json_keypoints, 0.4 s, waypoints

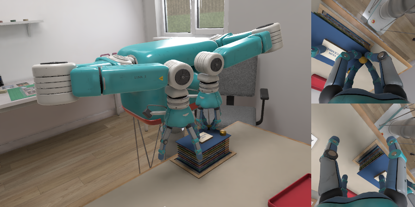R 347 -263 950, 0 0 -100, -1 100 0, 126, tips 0 -73 123, 72 0 123, 0 73 123, -72 0 123. L 319 -104 947, 1 0 -100, -99 15 -1, 15, tips 0 14 122, 14 0 122, 0 -15 122, -15 0 122. Base. Camera 780 -653 1308, -76 55 -36, 61 79 -8
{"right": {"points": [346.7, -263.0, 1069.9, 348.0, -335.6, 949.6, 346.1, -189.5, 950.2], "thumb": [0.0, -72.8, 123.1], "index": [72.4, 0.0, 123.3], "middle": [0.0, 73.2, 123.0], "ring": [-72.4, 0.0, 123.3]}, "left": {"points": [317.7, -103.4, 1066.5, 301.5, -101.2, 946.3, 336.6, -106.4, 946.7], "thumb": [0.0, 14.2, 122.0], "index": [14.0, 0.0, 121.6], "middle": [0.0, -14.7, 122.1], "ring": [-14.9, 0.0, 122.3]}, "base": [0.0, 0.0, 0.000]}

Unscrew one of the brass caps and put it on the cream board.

{"right": {"points": [346.4, -261.8, 1069.4, 347.7, -335.3, 949.7, 345.8, -189.2, 949.2], "thumb": [0.0, -72.5, 123.2], "middle": [0.0, 71.4, 124.0]}, "left": {"points": [317.3, -102.8, 1066.3, 308.5, -103.4, 946.2, 328.6, -102.6, 946.4], "thumb": [0.0, 1.0, 113.9], "index": [-4.2, 0.0, 110.4], "middle": [-1.0, 6.3, 109.0], "ring": [6.2, 0.0, 109.2]}, "base": [0.2, 0.0, -0.001]}
